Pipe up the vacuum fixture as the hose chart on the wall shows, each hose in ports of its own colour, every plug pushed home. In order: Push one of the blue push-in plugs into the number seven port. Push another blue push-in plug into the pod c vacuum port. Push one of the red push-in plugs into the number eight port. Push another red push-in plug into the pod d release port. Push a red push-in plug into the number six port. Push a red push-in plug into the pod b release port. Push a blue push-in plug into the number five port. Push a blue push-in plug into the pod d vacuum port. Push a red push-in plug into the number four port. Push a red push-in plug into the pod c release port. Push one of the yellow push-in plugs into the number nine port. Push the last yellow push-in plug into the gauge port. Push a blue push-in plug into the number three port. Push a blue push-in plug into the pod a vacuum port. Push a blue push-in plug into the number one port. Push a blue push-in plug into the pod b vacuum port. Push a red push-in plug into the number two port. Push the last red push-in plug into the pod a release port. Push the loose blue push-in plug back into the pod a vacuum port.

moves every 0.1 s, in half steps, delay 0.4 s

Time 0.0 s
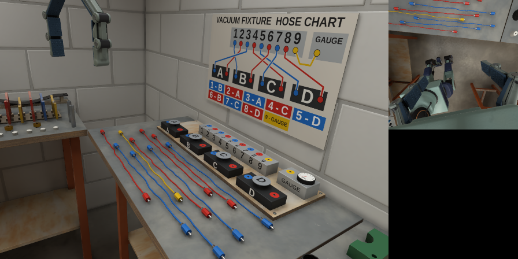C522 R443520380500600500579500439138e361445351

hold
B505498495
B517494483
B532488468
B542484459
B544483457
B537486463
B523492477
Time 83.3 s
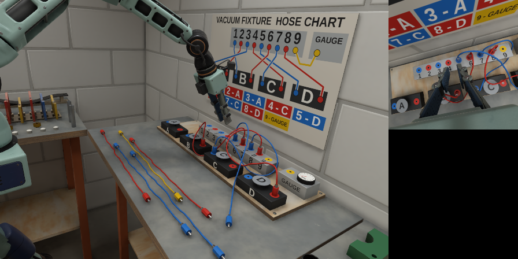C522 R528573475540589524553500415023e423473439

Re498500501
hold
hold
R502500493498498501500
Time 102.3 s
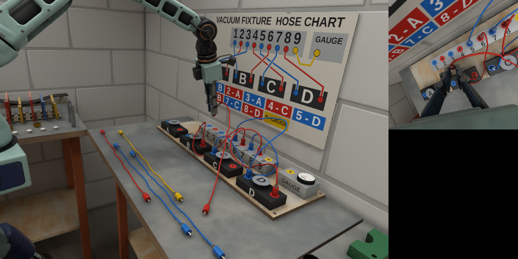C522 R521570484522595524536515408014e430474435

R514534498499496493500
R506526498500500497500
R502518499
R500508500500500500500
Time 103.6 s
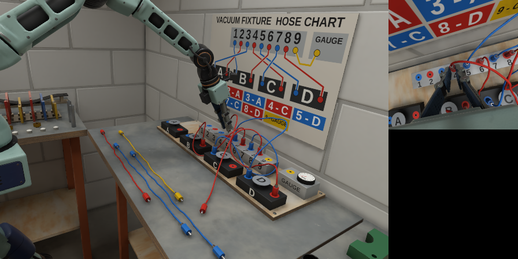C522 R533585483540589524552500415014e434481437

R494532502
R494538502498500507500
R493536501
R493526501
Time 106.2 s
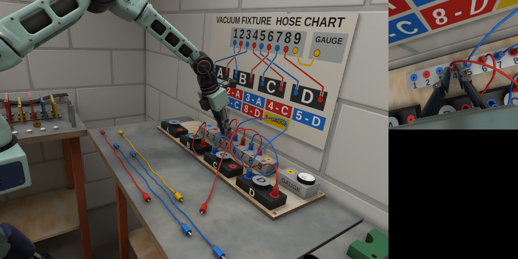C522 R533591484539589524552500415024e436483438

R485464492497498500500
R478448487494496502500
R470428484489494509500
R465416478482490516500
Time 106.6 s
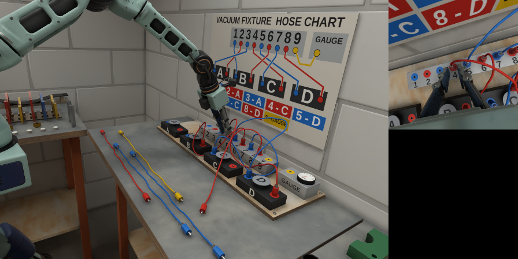C522 R533589483539589524552500415023e436482437

R466418466475486519500
R469432455469484522500
R476460436467482523500
R481486421467482526500
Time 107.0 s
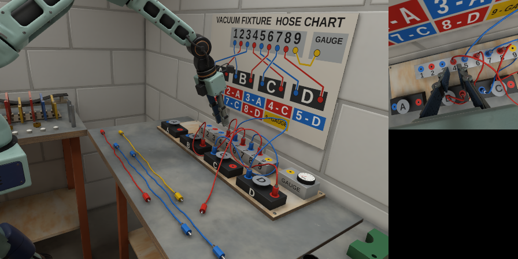C522 R527576480535592520555498417023e430475435

R487504406467482526500
R490516400467482526500
R489524399467482526500
R489532399466482525500
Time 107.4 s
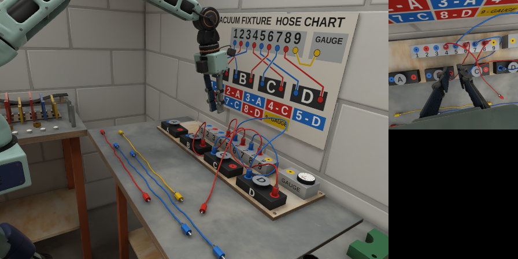C522 R521563468518598502566490426023e429473434

R487536400466480525500
R490538403467482523500e526542512
R490540403467482523500
R488542407467482523500
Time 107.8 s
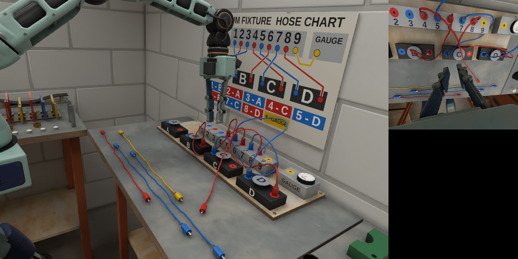C522 R518567447500598480578487439023e436478432

R488544404467482523500
R488544407468482525500
R488550415470482523500
R490554427472484519500
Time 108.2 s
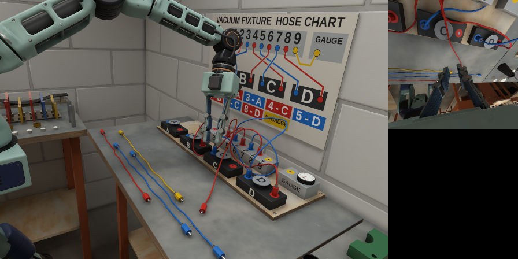C522 R516575425488589456588489454023e442486434

R493554443476488515500
R495550457484490512500
R496536474490494506500
R497520487
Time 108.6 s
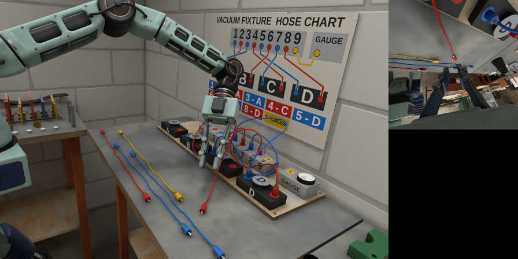C522 R513586406481573435595496468023e448496436

R499508496
hold
R500500500
hold
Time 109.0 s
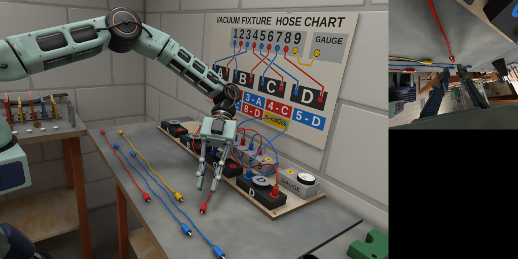C522 R512595398479564426596501474023e451506437

R500502500
R499508496
R498516491
R498524486
R497528484500498500500
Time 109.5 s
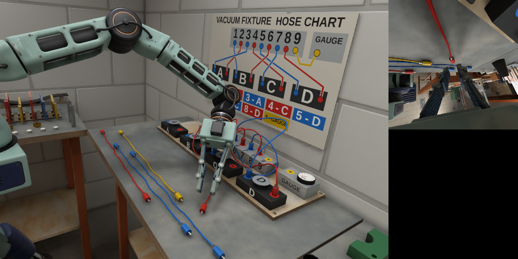C522 R512596397480564426597500474023e451507438

R497526487
R499520493
R500514497
R499510498500500500476
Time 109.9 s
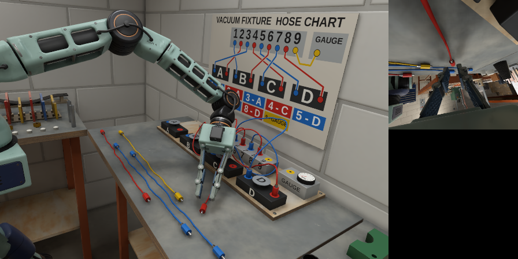C522 R511600395480564426597500474023e452508437

R499504498
hold
hold
hold
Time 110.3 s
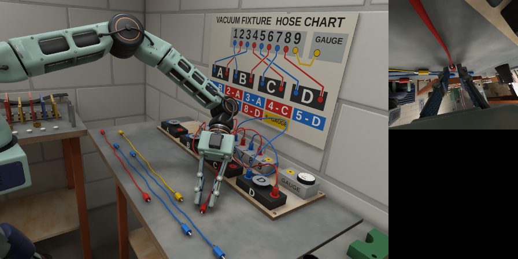C522 R511604393480564426597500475023e452510437

hold
R500498500
R500492503
R502480506503502497500
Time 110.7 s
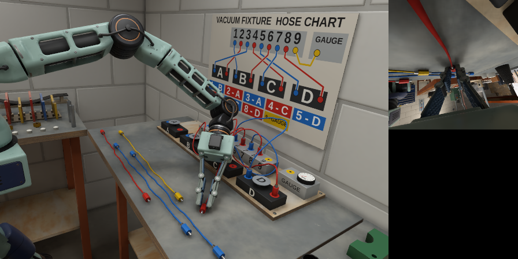C522 R511604393480564426597500475014e452510437

R505464512509506492500
R506450516516508488500
R510438521525512483500e479424481
R515432524531514478500
R517430525536516474500
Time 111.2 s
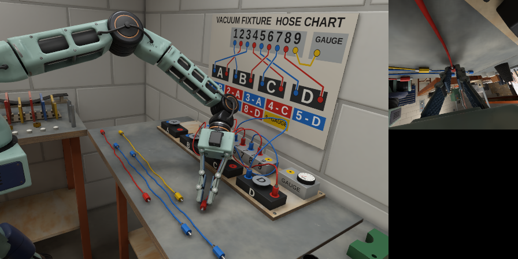C522 R511601394481565427596499474014e452509437

R518432527537518473500
R516434528537518473500
R518442530536518474500
R520450533536516474500
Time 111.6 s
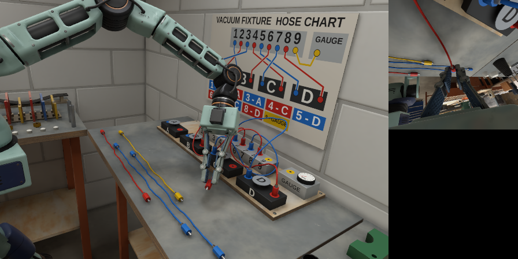C522 R514588399485581443593492464014e447493433

R520462535537516473500
R523476541537518473500
R524486546537518473500
R524498546537516473500
